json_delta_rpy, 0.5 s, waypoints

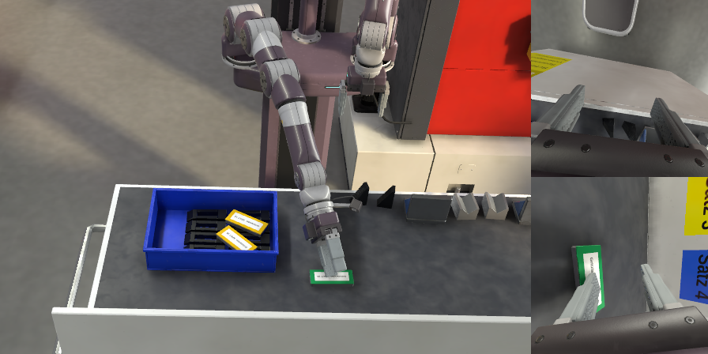R 778 33 982, 81 25 -52, 50 16 85, 60. L 327 126 1102, 0 0 -100, 0 100 0, 94. Camera 1826 -180 2198, -74 3 -67, 1 100 4

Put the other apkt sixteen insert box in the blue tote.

{"right": {"position": {"x": -71.0, "y": 2.2, "z": -4.4}, "rotation": {"roll": -2.9, "pitch": 9.8, "yaw": 1.8}, "grip": 0.64}, "left": {"position": {"x": -0.3, "y": 0.1, "z": 0.0}, "rotation": {"roll": 0.0, "pitch": -0.1, "yaw": 0.0}}}
